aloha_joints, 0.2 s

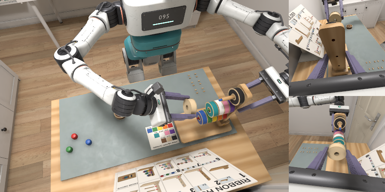R joints 96 38 -86 73 -38 63 -56, 565 -34 237, 3 86 -50, 99 -7 -7, 63. L joints 87 44 -73 59 -47 85 -72, 578 175 196, 0 -82 -57, -100 0 0, 60. Torso joints 290. Base. Camera 779 -252 799, -47 12 -88, 25 97 -1
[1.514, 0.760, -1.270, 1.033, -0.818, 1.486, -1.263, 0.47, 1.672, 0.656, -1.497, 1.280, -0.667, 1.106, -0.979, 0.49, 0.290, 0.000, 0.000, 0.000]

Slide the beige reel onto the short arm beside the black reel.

[1.513, 0.762, -1.270, 1.037, -0.818, 1.484, -1.263, 0.39, 1.586, 0.563, -1.400, 1.196, -0.597, 1.066, -1.111, 0.41, 0.290, 0.000, 0.000, 0.000]
